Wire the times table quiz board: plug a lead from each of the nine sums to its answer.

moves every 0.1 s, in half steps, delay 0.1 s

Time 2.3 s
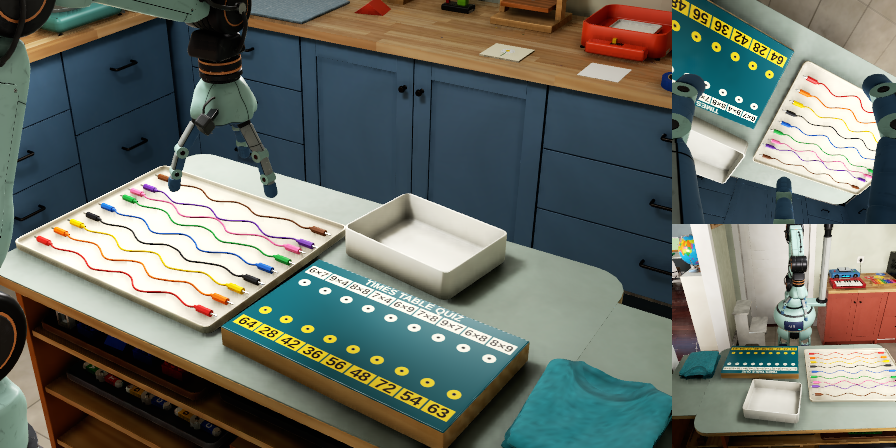C530 R459649550500600499424501565142t500418647i571541647m429541647e411561481

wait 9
R498500501t500501500i499500500m501500500
R491502511501500502500t500512500i490494500m510494500
R478506524501500504500
R462520540501500509500t500510499i491495499m509495499
R450536552501498512500t500507499i491495499m509495499
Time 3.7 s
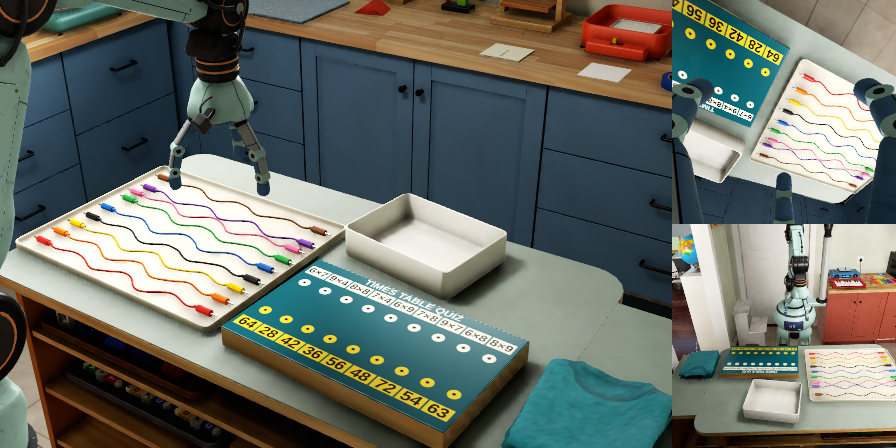C530 R457650552499600500424499565128t500428647i562536647m438536647e411561482

R443556562502498513500t500506500i490495500m510495500
R437574568504500517500t500505500i490494500m510494500
R439586567504500517500t500506500i489494500m511494500
R444588564504498517500t500507500i490494500m510494500
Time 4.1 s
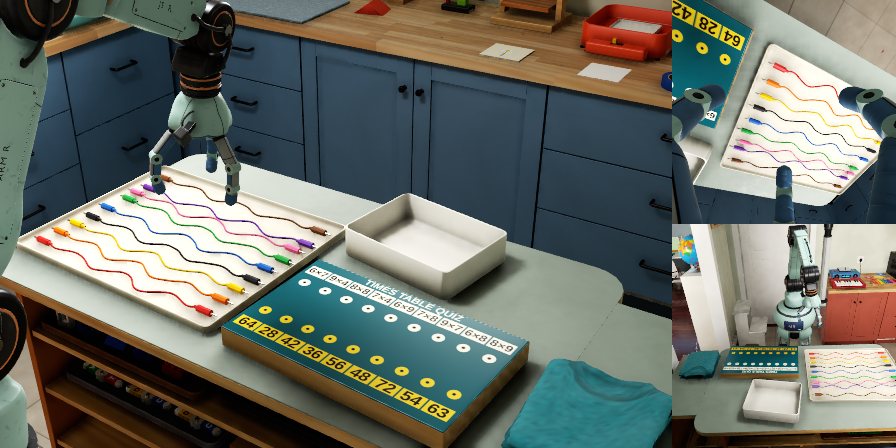C530 R444662566489599500424491564106t500436647i551530647m449530647e414566493

R448582556504498517500t500508500i490494500m510494500
R455572549504500514500t500509500i490494495m510494495
R470552534504500509500t500509500i490494492m510494492
R482532519502500506500t500509500i488493487m512493487
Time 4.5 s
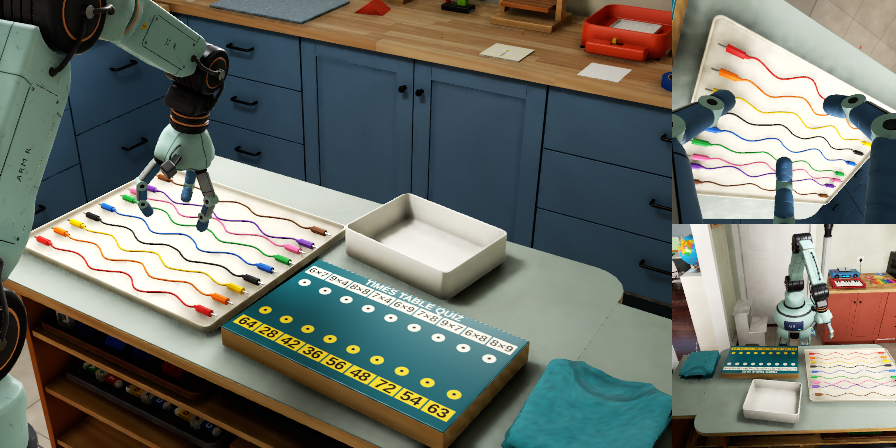C530 R432680578477597502425481563080t500446647i539523646m461523646e417574506

R491514508t500511495i490494490m510494490
Rt500512492i492495494m508495494
Rt500512489i497498498m503498498
Rt500513491i498499500m502499500
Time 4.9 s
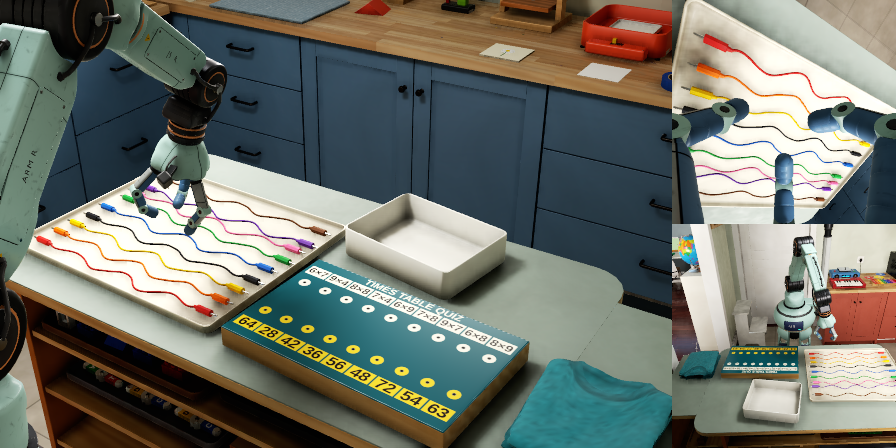C530 R429684581475597502425479563050t500460642i526515633m474515633e418577509

Rt500509495i499500500m501500500
Rt500504501i492496496m508496496 B502496502
Rt500493504i499500500m501500500 B506489507
Rt500498499 B511481511
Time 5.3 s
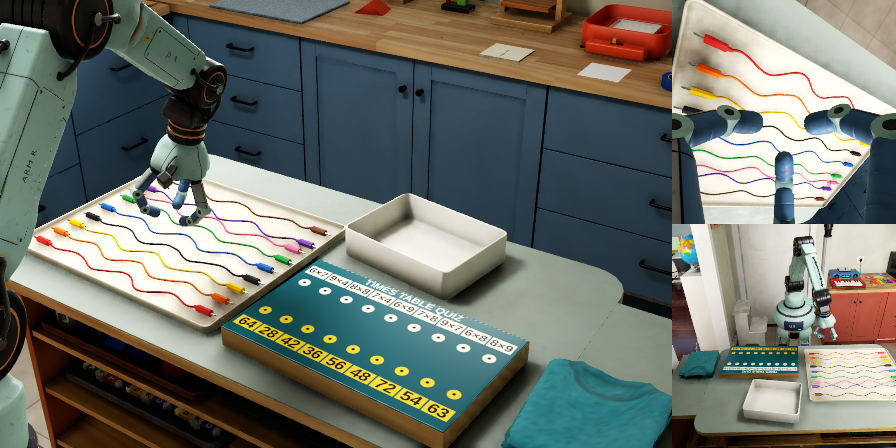C530 R429684581475597502425479563038t500472634i522513632m478513632e418577509

Rt500502497 B514474515
R504502500 B516471517
Rt500503498i501500500m499500500 B517470518
Rt500502499 B516472517
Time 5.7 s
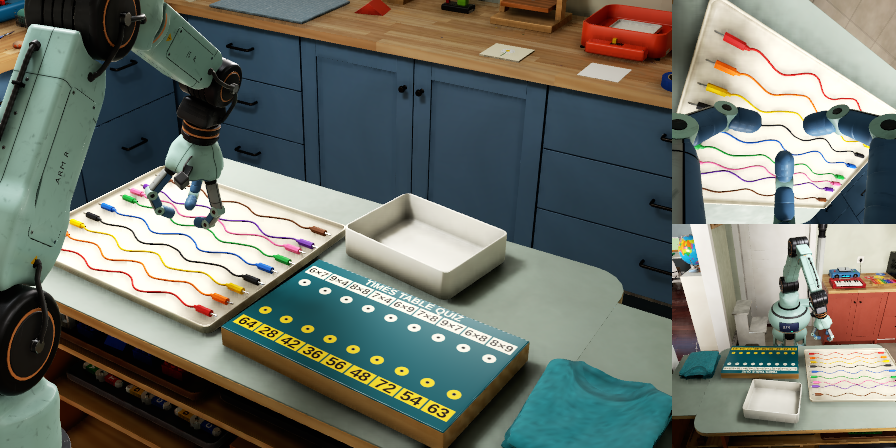C530 R436684580475597501422479559039t500471634i523514633m477514633e428577508

B513476514
B509483510
B505492505
hold
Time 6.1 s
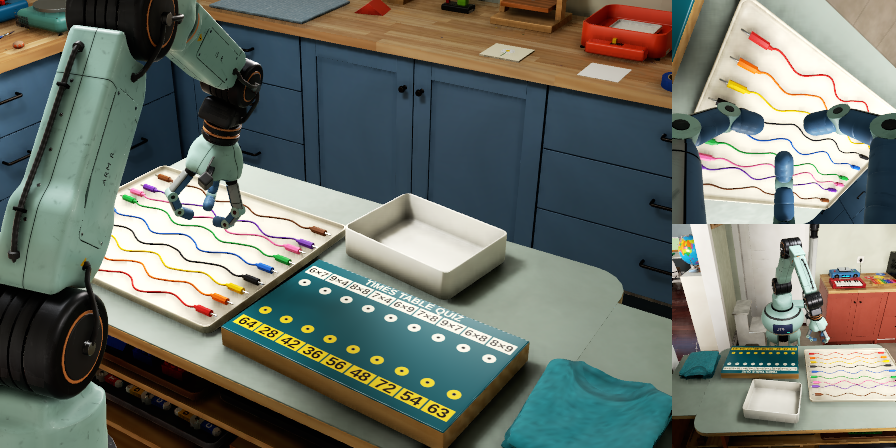C530 R443684579474597500420479556038t500473633i523514633m477514633e438577507

hold
hold
hold
hold
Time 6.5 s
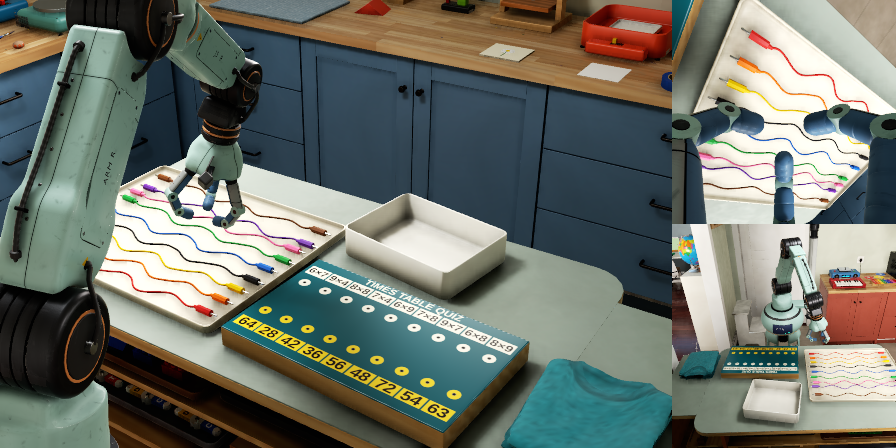C530 R443684579475597500420479556038t500473633i523514633m477514633e438577507

hold
R500502500
R500512500
R500526500
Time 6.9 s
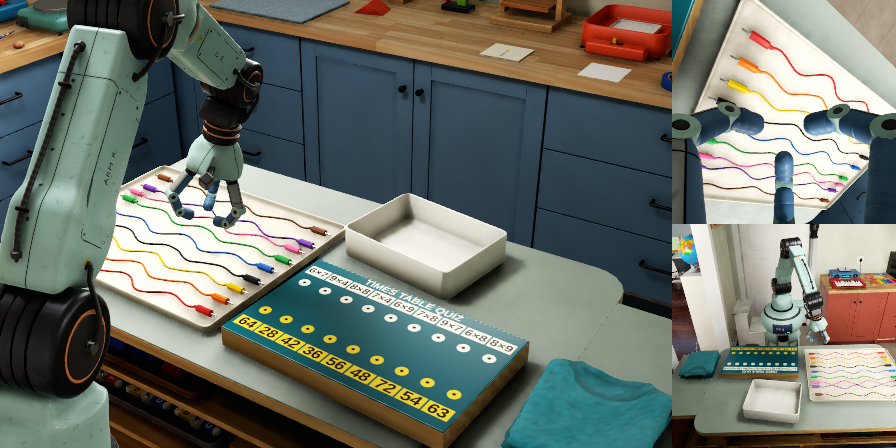C530 R443685579475597500420479556038t500473633i523514633m477514633e438577508

R498546501
R498564501
R501576502
R501582502
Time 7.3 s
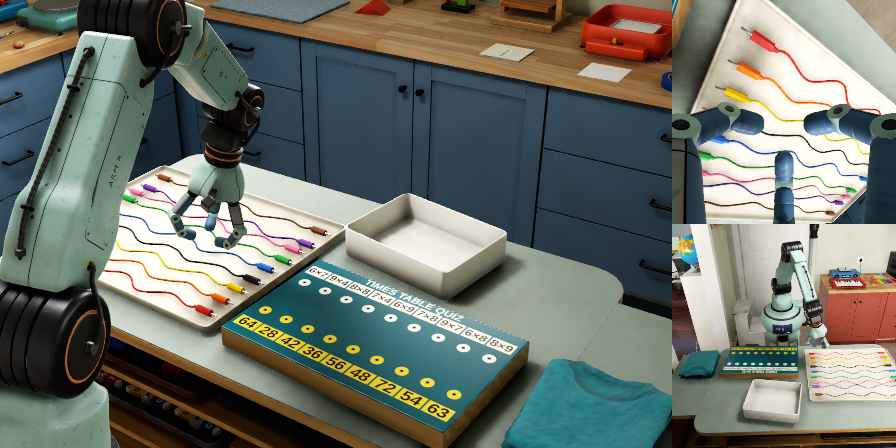C530 R443696579474597500420479556038t500473633i523514633m477514633e439581511

R501572502
R500558500
R500538500
R500522500
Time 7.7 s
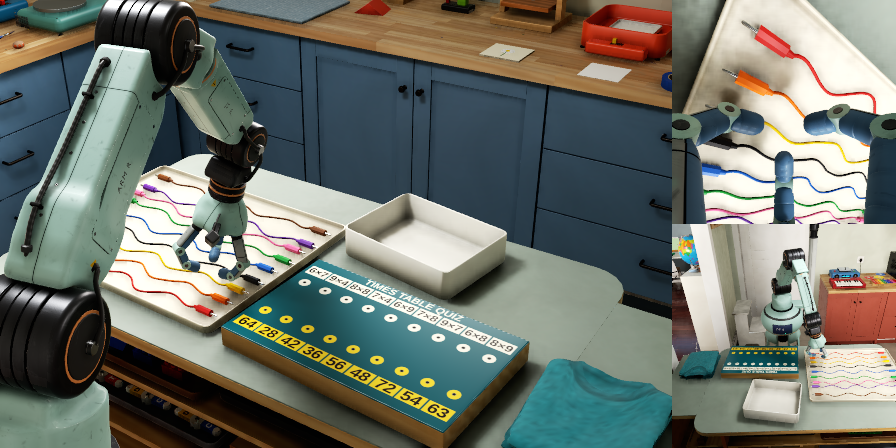C530 R443711579474597500420479556038t500473633i523514633m477514633e442588518

R500510500
hold
hold
R499512498
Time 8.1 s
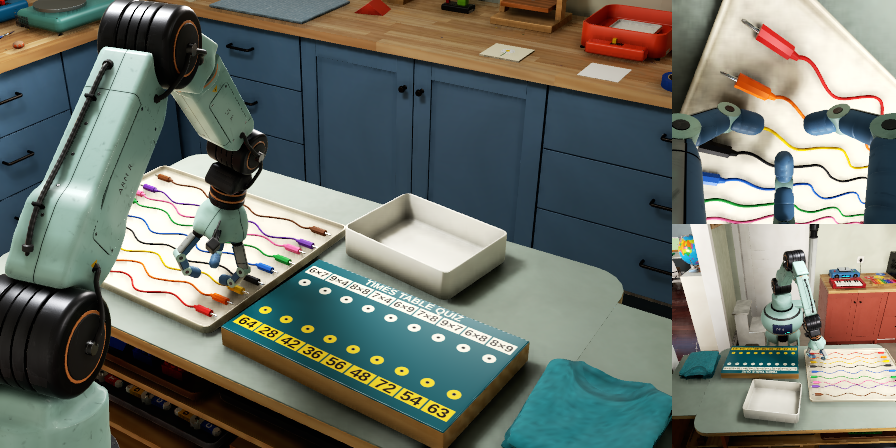C530 R443713579474597500420479556038t500473633i523514633m477514633e442590519

R498522496
R499522498
R500516500
R501510502
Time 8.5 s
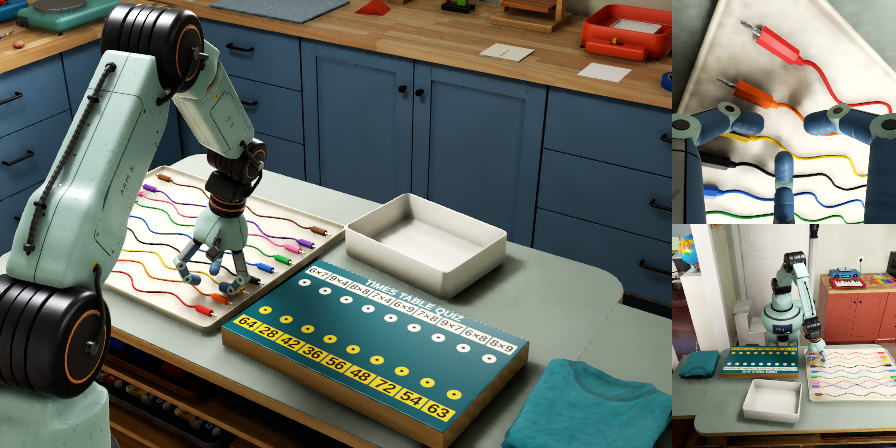C530 R442717579474597500420479556038t500473633i523514633m477514633e442592521

R503504505
R511500517
R521500527
R526500536
